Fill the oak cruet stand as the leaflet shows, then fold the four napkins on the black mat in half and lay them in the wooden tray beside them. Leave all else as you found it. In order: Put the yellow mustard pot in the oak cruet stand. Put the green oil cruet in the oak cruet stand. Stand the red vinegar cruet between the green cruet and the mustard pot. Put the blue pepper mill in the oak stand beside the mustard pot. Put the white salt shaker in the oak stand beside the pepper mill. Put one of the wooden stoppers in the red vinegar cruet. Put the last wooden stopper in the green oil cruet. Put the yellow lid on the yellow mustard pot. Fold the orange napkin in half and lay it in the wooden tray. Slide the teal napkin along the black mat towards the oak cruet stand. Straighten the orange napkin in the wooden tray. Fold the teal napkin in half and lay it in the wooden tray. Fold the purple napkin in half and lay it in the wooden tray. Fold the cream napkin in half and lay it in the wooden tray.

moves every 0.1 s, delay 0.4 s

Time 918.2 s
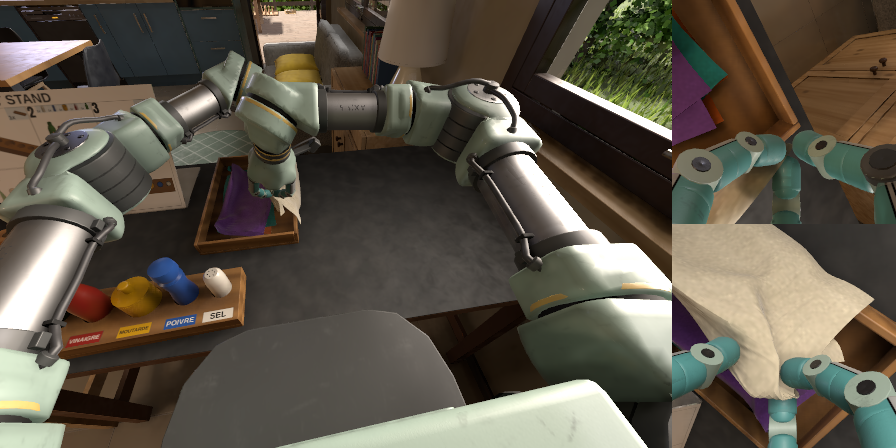C548 R464588356477591535510538408021t500461647i508502645m492503646e548539336 L454588411500582558479443580005t500515647i508497646m492497646e423546314 E490548

R516494501500500498500 L516494500501500498500
R516495501500500498500 L516495500501500498500
R516496501500500498500 L516495500
R516496501 L516496500501500498500
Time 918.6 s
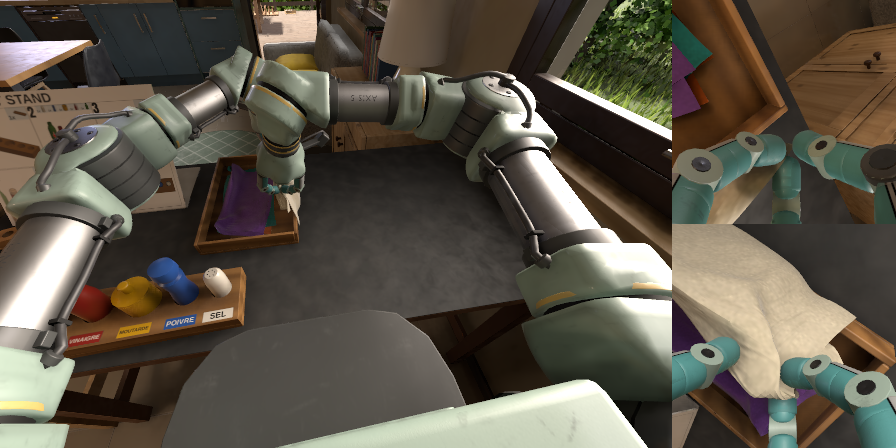C548 R469586357479592534510537408021t500461647i508502645m492503646e552537336 L459586412502581559477443579005t500515647i508497646m492497646e426545315 E490548

R516497500499500498500 L516496500
R517497501 L516496500501500498500
R516497500499500498500 L517497500
R516497501 L516497500500500498500
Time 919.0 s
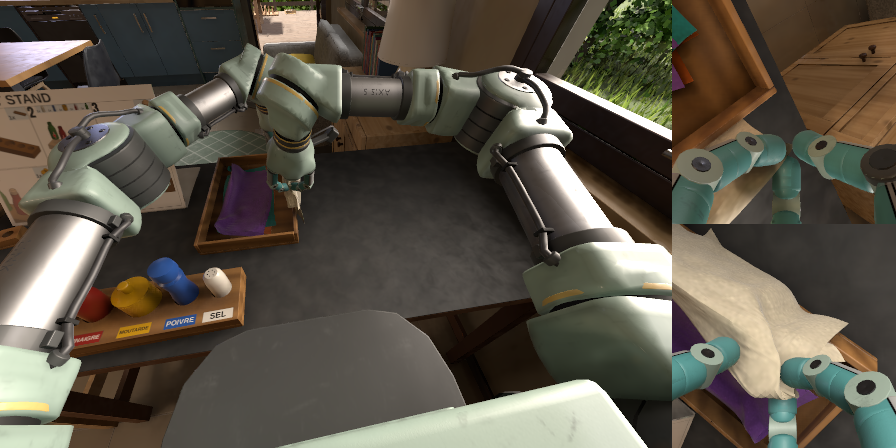C548 R474585358481592534511537408021t500461647i508502645m492503646e556536335 L465585413503581559476443579005t500515647i508497646m492497646e430545315 E490548

R515497500 L515498500500500498500
R514499500500500499500 L514498499
R514500500500500499500 L513500499501500498500
R513501500 L512501498
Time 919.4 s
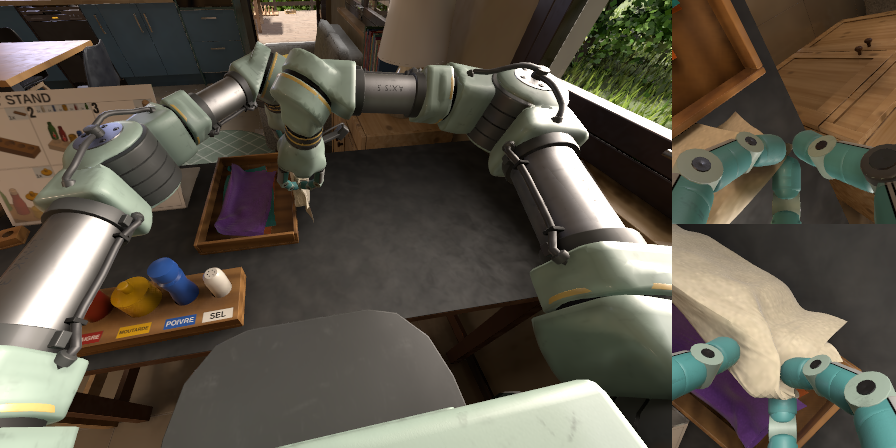C548 R480584358482593533512536407021t500461647i508502645m492503646e560535335 L470584413505580560475443578005t500515647i508497646m492497646e434545316 E490548

R512502500499500499500 L512502498
R512502500 L512502499500500498500
R511502500499500499500 L512502499
R511502499 L511502499
